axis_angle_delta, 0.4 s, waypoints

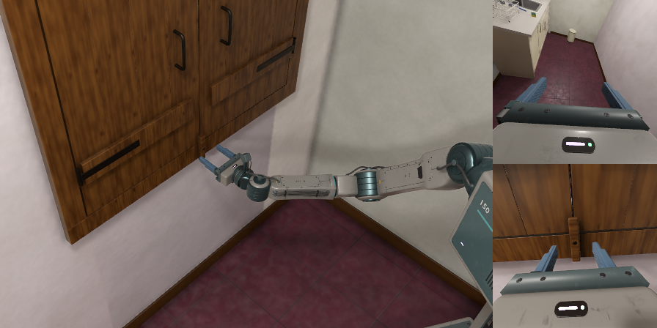R 646 -723 825, 53 -85 0, -85 -53 2, 68. L 415 609 1389, 84 32 -43, 44 -87 21, 110. Camera 953 559 2143, -22 -66 -72, -96 26 5

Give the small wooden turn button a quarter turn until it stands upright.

right position: -4.3 6.9 1.6; gripper: 8.0
left position: -0.1 0.0 0.0; rotation: 0.04 -0.99 -0.12 0.1
